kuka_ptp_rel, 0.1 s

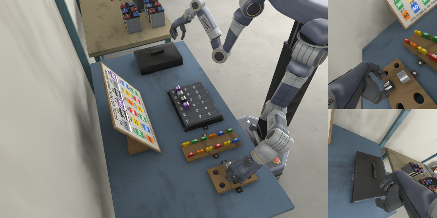R joints 19 27 29 117 -3 -105 -17, 383 -450 167, 0 1 -100, 83 -56 0, 30, tips 15 25 124, 21 69 125, 4 69 125, -12 70 122, -28 72 109. L joints 23 23 26 96 18 -91 -45, 449 434 69, 0 0 -100, -100 0 0, 35, tips 15 -22 125, 24 -72 126, 6 -72 126, -10 -40 66, -22 -39 60. Torso joints 589. Base. Camera 785 795 993, -13 -65 -75, -95 29 -8

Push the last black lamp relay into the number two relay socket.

R: GRIP(30.3)
L: PTP_REL {A1 -0.04, A2 -0.38, A3 0.05, A4 -0.35, A5 0.16, A6 0.66, A7 -0.21}
L: GRIP(34.4)
